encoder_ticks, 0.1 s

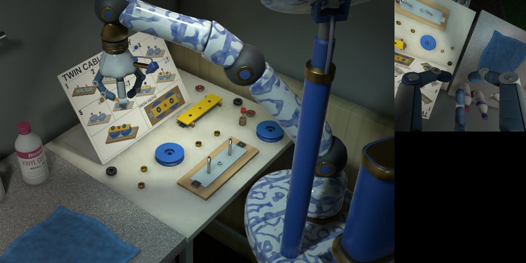R joints -60 34 6 38 -4 109 -45, 297 456 341, 0 -1 -100, -33 94 -1, 34, tips 0 -26 133, 21 12 132, -21 12 132. Torso joints 520. Base. Camera -786 705 1130, 72 -30 -63, -38 -92 0
1363,2439,2120,2476,2005,3283,1538,34,0,-26,133,21,12,132,-21,12,132,520,0,0,2048

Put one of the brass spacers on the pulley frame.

1359,2444,2120,2469,2003,3286,1540,34,0,-25,133,22,12,132,-22,12,132,520,20,-23,2030
